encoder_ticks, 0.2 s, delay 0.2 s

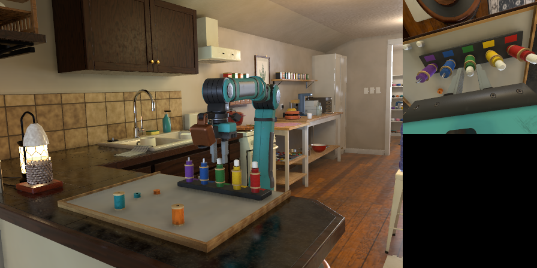R joints -33 -15 107 1 89 10, 411 256 122, 0 0 -100, -39 92 0, 30. Camera 1010 1173 337, -50 -86 -12, -86 51 -4
1677,1873,3265,2062,3055,2158,30

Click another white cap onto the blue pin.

1677,1875,3247,2061,3073,2159,30
